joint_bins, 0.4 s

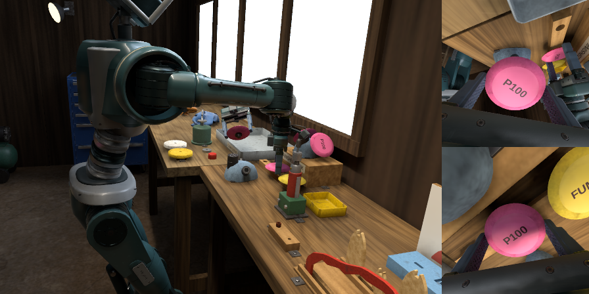R joints 86 12 -105 64 -87 75 -93, 547 -58 43, 0 -1 -100, -56 -83 1, 89. L joints 69 44 -76 81 -53 75 -108, 475 120 133, -26 -75 -61, 77 -54 34, 89. Torso joints 435. Base. Camera -176 -1015 466, 43 85 -29, 90 -44 4

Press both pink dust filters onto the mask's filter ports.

140 157 141 168 138 127 155 184 116 118 123 136 118 107 133 184 128 128 128 128
